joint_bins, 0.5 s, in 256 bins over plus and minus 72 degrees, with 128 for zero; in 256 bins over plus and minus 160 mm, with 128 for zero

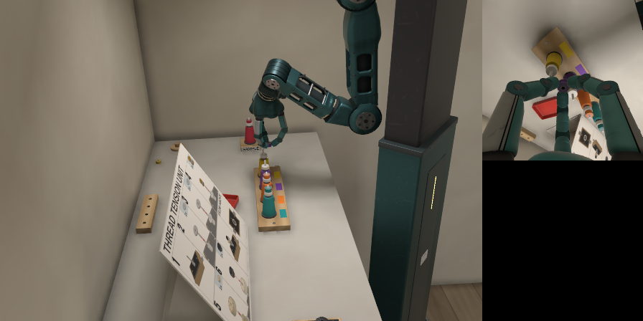R joints -40 -12 139 -38 -105 -131, 290 89 142, 0 -1 -100, -89 45 -1, 15, tips 0 -15 151, 15 8 151, -13 8 151. Torso joints 750. Base. Camera -536 1158 822, 58 -66 -48, -77 -63 -6

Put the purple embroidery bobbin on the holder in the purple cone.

106 130 124 124 126 135 0 128 128 128 128 128 128 128 128 128 128 128 128 128
